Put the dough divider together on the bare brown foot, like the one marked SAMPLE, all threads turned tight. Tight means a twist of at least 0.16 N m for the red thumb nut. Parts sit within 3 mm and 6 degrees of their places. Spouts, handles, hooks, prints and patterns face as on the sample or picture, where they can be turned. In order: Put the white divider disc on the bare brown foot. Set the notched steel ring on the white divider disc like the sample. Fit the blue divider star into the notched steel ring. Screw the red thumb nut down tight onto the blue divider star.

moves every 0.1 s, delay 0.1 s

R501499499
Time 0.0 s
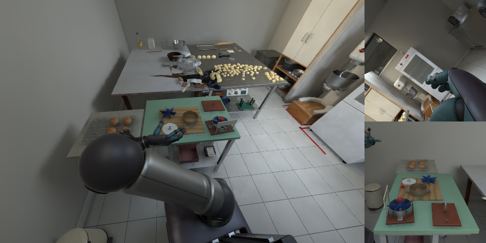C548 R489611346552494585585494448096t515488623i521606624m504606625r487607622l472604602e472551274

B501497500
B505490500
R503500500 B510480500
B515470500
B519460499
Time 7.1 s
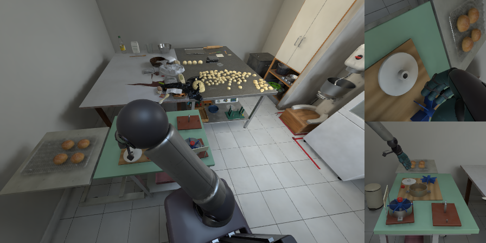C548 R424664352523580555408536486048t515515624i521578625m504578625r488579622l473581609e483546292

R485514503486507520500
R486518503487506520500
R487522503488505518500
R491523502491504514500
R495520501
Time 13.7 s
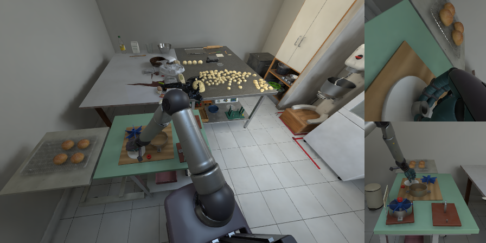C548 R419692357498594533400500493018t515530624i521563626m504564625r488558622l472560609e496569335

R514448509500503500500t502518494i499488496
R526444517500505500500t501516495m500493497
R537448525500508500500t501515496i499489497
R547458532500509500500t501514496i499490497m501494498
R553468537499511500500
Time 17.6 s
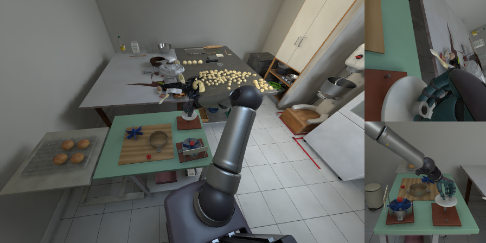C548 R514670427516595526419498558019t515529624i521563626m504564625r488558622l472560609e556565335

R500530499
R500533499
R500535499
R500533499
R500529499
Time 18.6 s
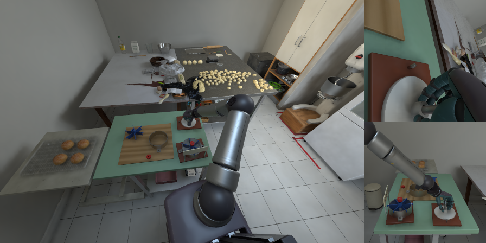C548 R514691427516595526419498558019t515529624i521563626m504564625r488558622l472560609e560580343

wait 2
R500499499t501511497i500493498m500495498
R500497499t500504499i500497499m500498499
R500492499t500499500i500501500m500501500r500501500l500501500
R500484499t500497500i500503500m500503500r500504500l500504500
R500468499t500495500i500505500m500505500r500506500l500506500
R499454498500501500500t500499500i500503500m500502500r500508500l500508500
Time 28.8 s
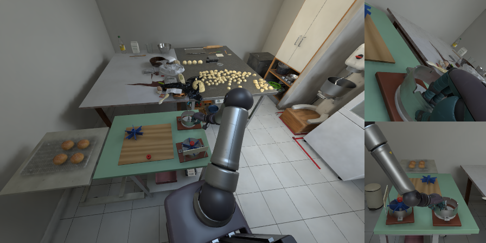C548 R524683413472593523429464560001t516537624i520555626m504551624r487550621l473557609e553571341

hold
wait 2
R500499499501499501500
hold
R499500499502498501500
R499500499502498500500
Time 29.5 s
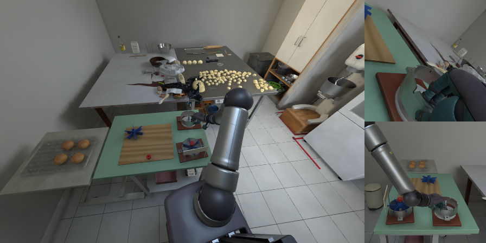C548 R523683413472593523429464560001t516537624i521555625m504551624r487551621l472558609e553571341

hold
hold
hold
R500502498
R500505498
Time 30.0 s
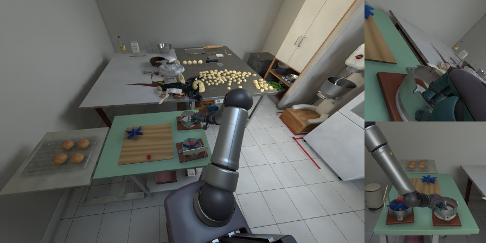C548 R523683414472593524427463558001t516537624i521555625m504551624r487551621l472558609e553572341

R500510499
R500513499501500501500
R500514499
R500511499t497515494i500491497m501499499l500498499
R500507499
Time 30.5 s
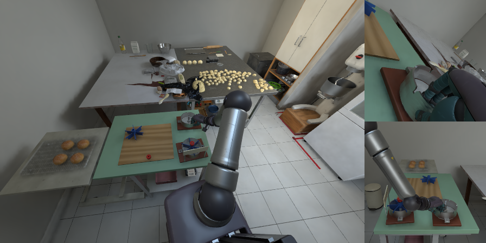C548 R523688413471593524428463558001t516537624i521555626m504551624r487551621l472558609e554575343

hold
hold
hold
Rt498508498i500495499r500499500l500499500
R500498499t500499500i500499500m500499500r500499500l500499500
R500493499t500498500i500502500m500502500r500502500l500502500
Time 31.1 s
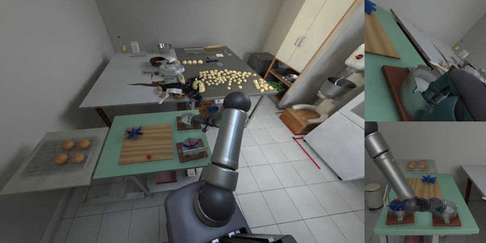C548 R523690414471593524428462558001t516537624i521556626m505551624r487551621l473558609e555577344

R500486499t500496499i500504499m500505500r500504500l499504500
R499472499500499499500t499491499i500510499m500512500r498516500l499510500e497480489
R496460498t499499500i500503500m500504501r500507500l500501500
R485455496500497498500t500490500i500511500m500513501r501512500l500509500
R472456494500495497500t500486501i500515500m500514501r502513500l500513500
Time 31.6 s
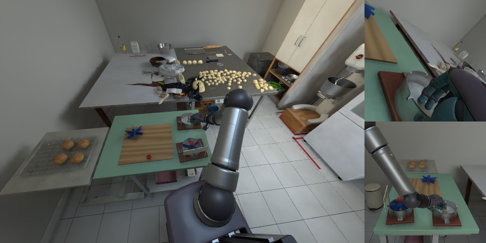C548 R523683414471593524427463558017t515530624i521563626m505560624r486562621l472565609e554571341

R456465492501491495500t500486500m500514500l499515500
R444475490501489493500m499511501r500511500l500510500
R435485489502487492500
R431491488502487492500
R430495488503486491500m500501500
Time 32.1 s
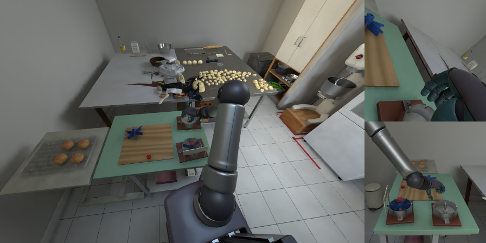C548 R506670411475595522419468548046t515516624i521578626m504577626r488578621l472580609e542560335

R430498487503486491500e466496500
R430499487503486491500
R430499487504486492500
R430498487504485492500
R430498487504485493500
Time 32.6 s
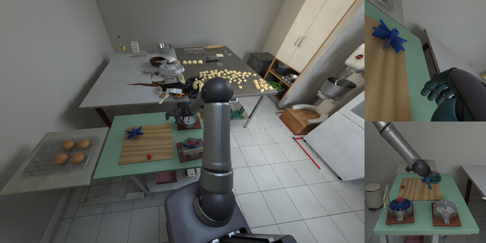C548 R478669406483596521407477530048t515515624i521578626m504578626r487579621l472581609e528558335

R431499487505485493500
R430499487505485493500
R431499487506485493500e458508497
R431499487506485493500e457510496
R431499487506485493500e456513494
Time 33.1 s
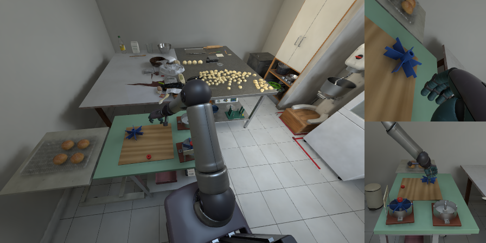C548 R450669401488596525401486508048t515515624i521578626m504578626r487579621l472581609e511559334

R431499487507485494500
R431501487507485494500
R433503487507485495500
R438507487507486495500
R447511489506488496500
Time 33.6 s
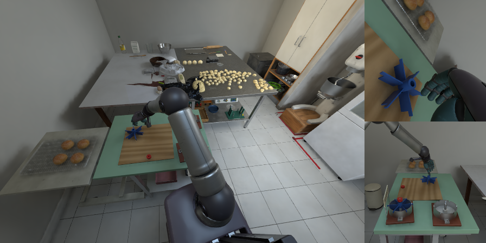C548 R422669396492595531401496486048t515515624i521578626m504578626r487579621l472581609e493565331

R463513492505491498500
R478514495
hold
R497505498501499500500
hold
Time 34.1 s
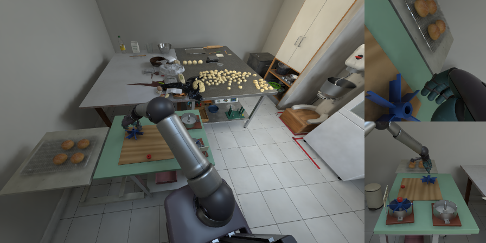C548 R407674394491593536403500475048t515515624i521578626m504578626r487579621l472581609e482573329

hold
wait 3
R502498500
R503498500
hold
hold
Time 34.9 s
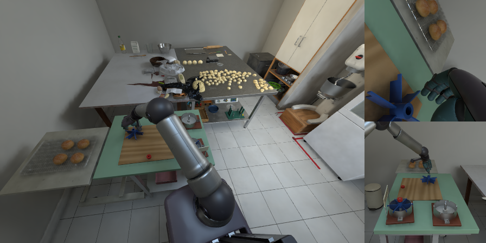C548 R407674394491593536403501474048t515515624i521578626m504578626r487579621l472581609e482574329

hold
hold
R501504500
R501510500499500501500
R501519501e501515511
R501525501t500506500i500494500m500494500r500494500l500495500e501519513
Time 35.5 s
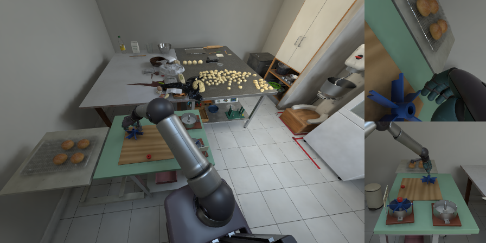C548 R407676394491593535403500474048t515515624i521578626m504578626r487579621l472581609e482574330

R501525500t500512500i500488500m500487500r500488500l500489500
R501519500t500512500i500488500m500487500r500488500l500489500
R501511499t500510500i500494499m500494499r500490500l500489500
Rt500502500i500494499m500495499r500495500l500495500
Rt500498500i500499500m500499500r500495500l500494500
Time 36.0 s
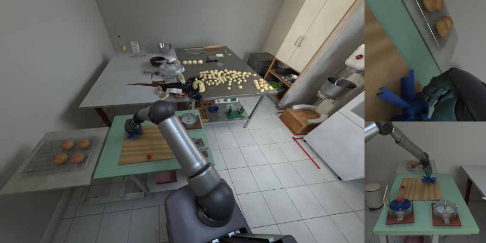C548 R407684394490593535403500474023t515528624i521566625m504566625r487565621l472567609e482580334

Rt501510497i500494499m500496499r500496500l500495500
Rt502523493i499490497m500495498
Rt503530489i499485495m501492497
Ri499484494
R501498499i499483494m501489496r500498500l500498500
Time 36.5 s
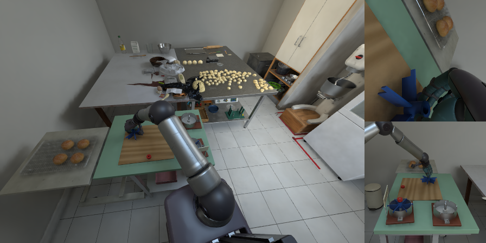C548 R406685394490593535403500474018t516531623i521564625m504565625r487560621l472561609e482580334

R501494500t502524491i499484495
R501488500t502522492i499485495m500490496
R503476500t501519493i500486496m500491497
R507462500t501517495i500489497
R516451503500501500500t501515496m501492498
R528446507500502500500t500513496i499490497m501493498e518464488
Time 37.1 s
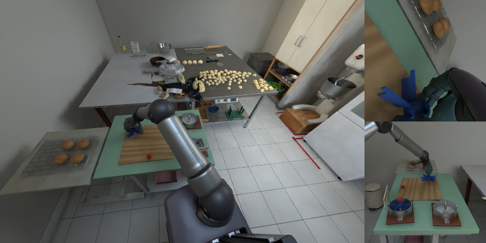C548 R407679394490593535403500474018t516531624i521564625m504564626r487558621l473560609e483576332

R541449511500503500500t500513496i499491497e525464490
R552456515499504500500t500511497i500493498m500495498e530467494
R560467517499505500500t500510497i500494498e531473496
R564476518499506500500e532478499
R567484519499506499500e532483501
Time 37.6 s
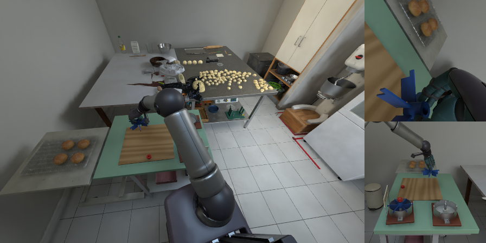C548 R423660399492593535402499478019t515529624i522563625m504564626r487558621l473560609e493562328

R568490519499505499500t501512497
R569494520499505499500t501513496i499493498
R569496520499505500500t501514496i499492498m500494498
R570498520500506500500t501515496i499491498m500493498r500498500l500499500
R570499520500506500500
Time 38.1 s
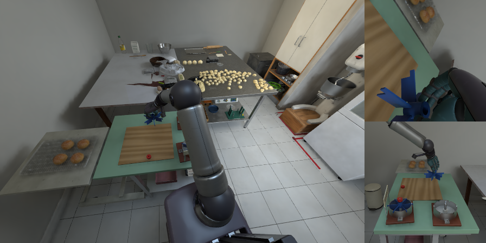C548 R449656407495594534401500486019t515529624i521563625m504564626r487558621l473560609e505556329

R570499520500506500500r500499500e529499508
R570499519499506500500t500513497i500492498m501494498e529501509
R570499519499506500500t500511497i500493498e529503510
R570499519499505500500t500510498i500494498m501495498
R569499520499505500500t500508498i499495498
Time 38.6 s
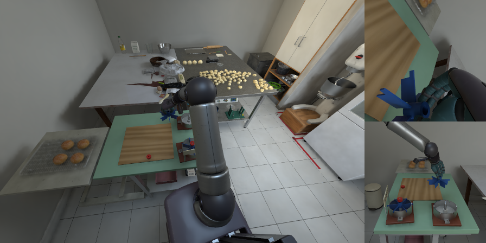C548 R477656416498594534400500494019t515529624i521563626m504563626r487557621l473559609e517556332

R569499520500506500500t500507498
R567501519500506499500i500496499m500496498
R563502517500505499500t500509498i500496499
R553505514499504500500t500511498i500495499e522513512
R538507510500503500500t501512497e518512510
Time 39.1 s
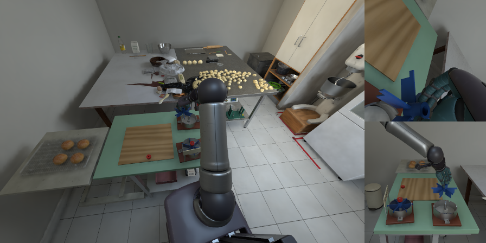C548 R505656424501594534400500502020t515528624i521562625m504563626r487557621l473559609e526559336

R523507506500502500500i499494498m500495498e512509507
R510504502t500510497
hold
hold
Rt501512497
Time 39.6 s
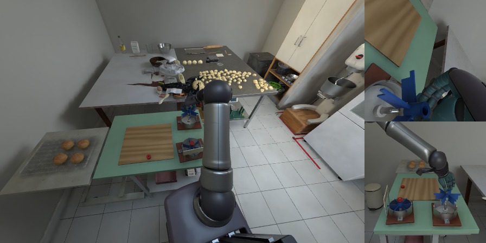C548 R515659427501594533400500504019t515528624i521562625m504563625r487557621l473559609e531562338

hold
Ri500493498
hold
hold
R499499499
hold
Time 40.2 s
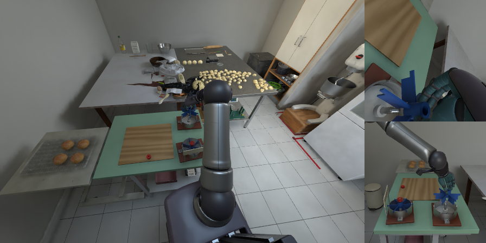C548 R515659427501594533400500505019t515528624i521562625m504563625r487557621l473559609e531562338

hold
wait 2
R500504498
R500509498
R500516497500499500500
R501520497
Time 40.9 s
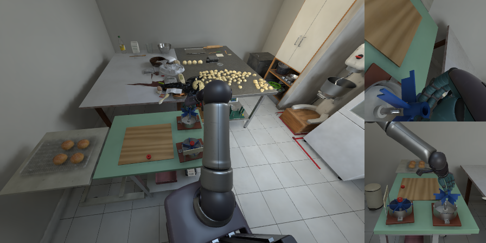C548 R514660427501594533400500505019t515528624i521562625m504563625r487557621l473559609e531562339

R501524498
R501526498
R500527499
R500527499
R500523499
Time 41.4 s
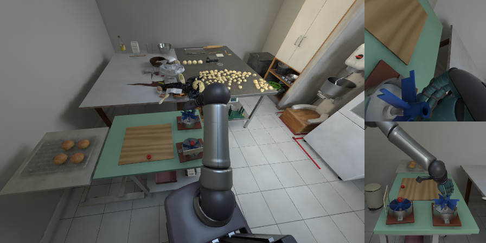C548 R514670426501594533400500504019t515528624i521562625m504563625r487557621l473559609e532567342

R501518499
R500510499
hold
hold
R500500499
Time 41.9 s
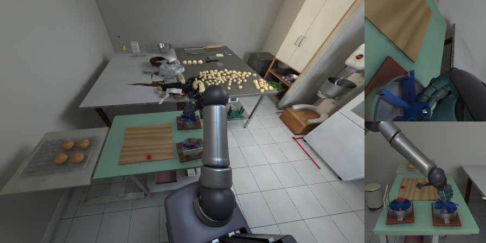C548 R514677426501594533400500504019t515528624i521562625m504563625r487557621l473559609e532571344

hold
hold
R501503499
R501507499
R500510499
R500511499
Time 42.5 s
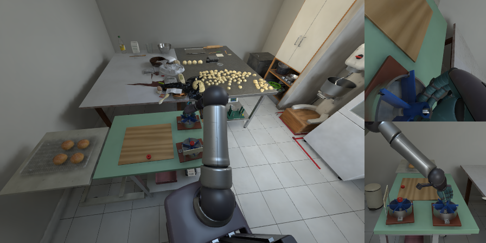C548 R514678426501594533400500504019t515528624i521562625m504563625r487557621l473559609e532572345

hold
hold
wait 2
Rt500506499i500497499m500497499
R500498499t501500500i500500501m500499500
R500493499t500498500i500502500m500502500r500502500l500502500
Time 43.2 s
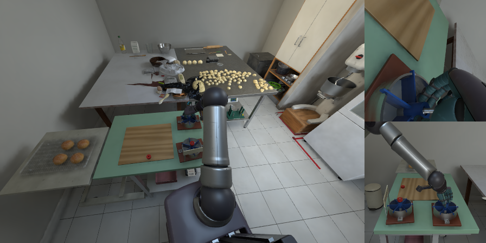C548 R514681427501594533400500504019t515528624i521563625m503563625r487557621l473559609e532573346

R500486498t500496500i500504500m500505500r500505500l500505500e502493496
R498475497500499500500t500490499i500511499m500509499r500517500l500514500
R496468493500497500500t500499500i500502500m500502500r500508500l500508500
R488467485499492500500t500491500i500511500m500510500r500511500l500515500
R479472474497487500500i500509500m501509500r500511500l500512500
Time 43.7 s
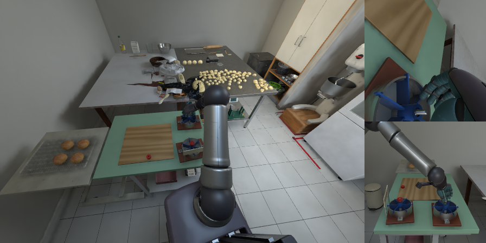C548 R514675426501594533400500503035t515521624i521571625m503570625r487569622l473569610e532569343

R470482464495482500500
R464490458495479500500
R462497455494478499500m500501500
R460502454494477499500e485493494
R460504453494476498500e484494495
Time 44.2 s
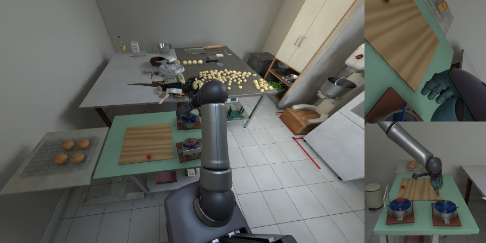C548 R502668412494596528402500479050t515514624i521580625m504579625r487580621l473581610e527562339

R460505453495476498500
R460505453495476498500
R459505453495476498500
R459504453495477497500
R460504453495477496500
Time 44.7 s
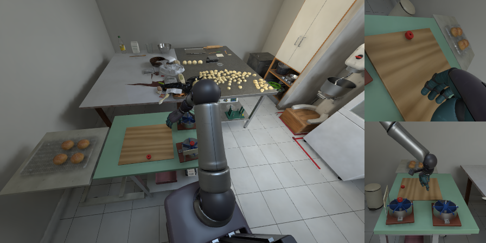C548 R485670393489598518415500448050t515514624i521580625m504579625r487580621l473581610e520560336

R460505453495477496500
R460505453496476496500e474502494
R459505453496476496500e473503494
R459505453496476496500e472503493
R459505453497477495500e467504491
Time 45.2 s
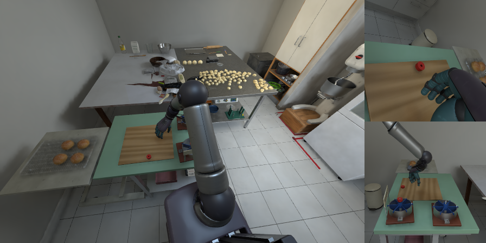C548 R469672374491599508436500423050t515514624i521580625m504579625r487580621l473581610e509560333

R459506453497477495500e459505486
R459508453497477495500e451508481
R460511454498477495500e448511479
R464516458498479496500e452515481
R471519464499482496500e456517482
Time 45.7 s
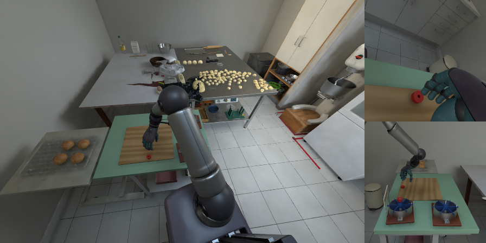C548 R452675355496600502465500407050t515514624i521580625m504579625r487580621l473581610e492562327

R480519475499488497500e467517488
R489518485500493498500e478514495
R496512493500497500500e489510500
hold
hold
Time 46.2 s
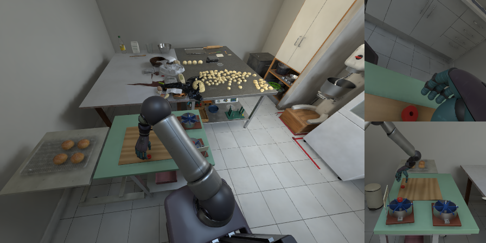C548 R444683345500600500481500402050t515514624i521580625m504579625r487580621l473581610e480568323

hold
R501499499500500500500
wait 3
R502499500
hold
hold
R501505500
R501511501
R501521501
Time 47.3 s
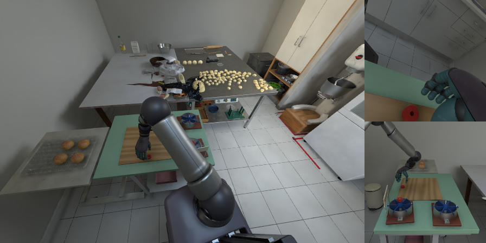C548 R444683345500600500481500402050t515514624i521580625m504579625r487580621l473581610e480568323

R501526501t500506500i500494500m500494500r500494500l500496500
R501526500t500512500i500488500m500488500r500488500l500490500
R501521500500500500500t500512500i500488500m500488500r500488500l500490500
Rt500511500i500489500m500489500r500489500l500490500
Rt500503500i500495500m500495500r500495500l500496500
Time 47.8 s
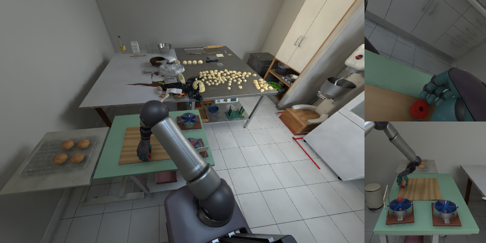C548 R444693346500600500481500402030t515524624i521569625m504569625r487569622l473573610e477574326

Rt500503499i499497499m500499499r500495500l500493500
Rt501517495i499491497m500497498
Rt503530489i499485495m500493497
R502501499t504533487i499482494m500491497
R501500499t504532487i499481494m501490497r500498500l500499500
